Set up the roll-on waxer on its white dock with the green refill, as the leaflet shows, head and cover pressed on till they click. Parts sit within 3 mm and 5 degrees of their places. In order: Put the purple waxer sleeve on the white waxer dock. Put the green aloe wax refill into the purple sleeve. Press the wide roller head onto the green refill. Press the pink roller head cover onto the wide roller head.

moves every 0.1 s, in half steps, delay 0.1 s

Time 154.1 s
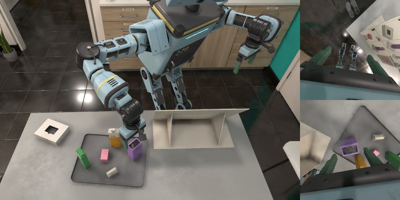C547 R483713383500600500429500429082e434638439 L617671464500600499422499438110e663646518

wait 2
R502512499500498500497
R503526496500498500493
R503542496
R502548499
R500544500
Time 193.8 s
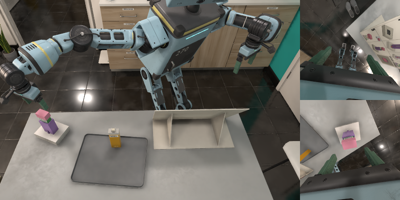C547 R371689415506599513407500538086e423630462 L617671464500600499422499438110e663646518

done
